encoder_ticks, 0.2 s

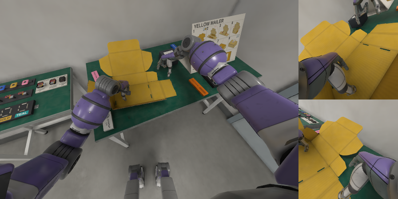R joints 80 24 -47 55 72 -65 -15, 629 -129 859, -22 17 -96, 82 56 -9, 57, tips 15 -2 124, 15 96 126, 6 44 74, -10 40 66. L joints 40 20 -28 104 14 -76 21, 504 112 801, -5 1 -100, -98 20 5, 35, tips 15 -12 124, 16 -80 124, 6 -44 73, -10 -41 64. Torso joints 448. Base. Head -4 59. Camera 147 -5 1317, 51 -4 -86, -7 -100 0
2953,2324,1515,2676,2871,1312,1873,57,15,-2,124,15,96,126,6,44,74,-10,40,66,2508,2274,1733,3233,2212,1183,2281,35,15,-12,124,16,-80,124,6,-44,73,-10,-41,64,448,0,0,2048,2003,2718

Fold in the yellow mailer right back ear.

2985,2243,1529,2480,2894,1352,1763,57,15,-2,124,15,96,126,6,44,74,-10,40,66,2500,2267,1727,3203,2196,1214,2283,47,15,-4,123,15,-89,124,6,-44,75,-10,-40,66,448,0,0,2048,2003,2718
